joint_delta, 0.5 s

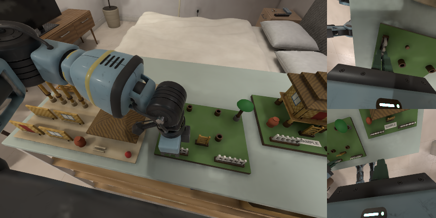R joints 13 129 28 111 128 -83 34, 421 -351 279, 0 -1 -100, -1 -100 1, 0. L joints 122 21 -104 118 -94 69 7, 383 14 40, 0 -15 -99, 100 0 0, 5. Torso joints 388. Base. Head 12 51. Camera 195 15 465, 62 13 -78, 20 -98 0

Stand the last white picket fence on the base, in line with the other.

R500500500500500500500501 L500500500500500500500517 B500500500
